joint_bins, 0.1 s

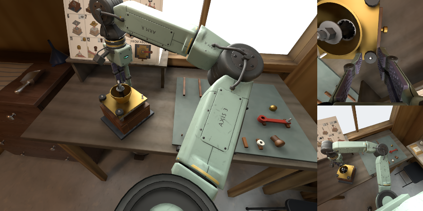R joints 28 107 -73 100 -70 103 -68, 654 201 136, 0 0 -100, 57 82 0, 34. Torso joints 619. Base. Camera 234 10 486, 66 9 -75, 13 -99 0

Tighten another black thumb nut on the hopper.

127 128 128 127 128 128 87 73 128 128 128 128
